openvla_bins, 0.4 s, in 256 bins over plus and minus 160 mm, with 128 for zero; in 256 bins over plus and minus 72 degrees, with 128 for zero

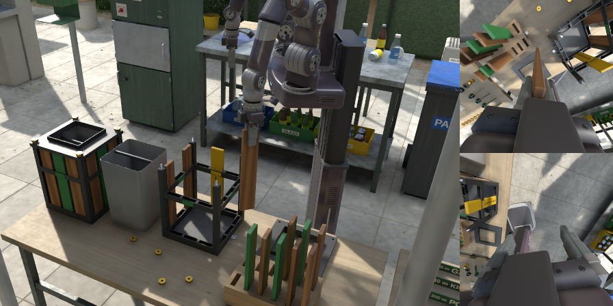R 7 -426 2080, -2 86 52, -1 -52 86, 94. L 71 -44 1547, -3 86 50, -33 -48 81, 20. Base. Camera 1323, 2 -86 -51

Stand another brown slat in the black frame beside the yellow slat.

128 128 128 128 128 128 255 84 95 181 128 147 139 1 128 128 128
